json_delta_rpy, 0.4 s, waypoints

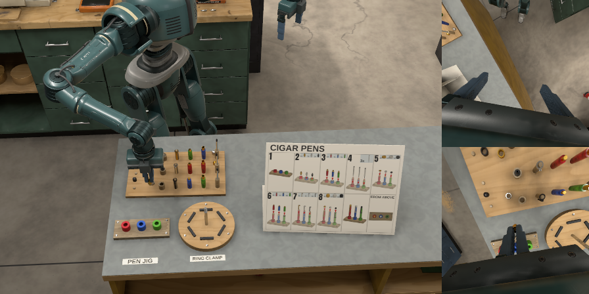R 360 -504 121, 0 0 -100, 79 61 0, 6. L 479 149 375, 0 0 -100, 0 100 0, 110. Base. Camera 1190 -1234 1441, -40 54 -74, 81 58 -1

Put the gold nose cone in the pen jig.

{"right": {"position": {"x": 9.1, "y": -129.0, "z": -12.8}, "rotation": {"roll": -0.2, "pitch": 0.0, "yaw": 0.0}, "grip": 0.00}, "left": {"position": {"x": 0.2, "y": -0.1, "z": -0.1}}, "base": {"forward": -0.1, "left": 0.0, "turn_left": 0.0}}
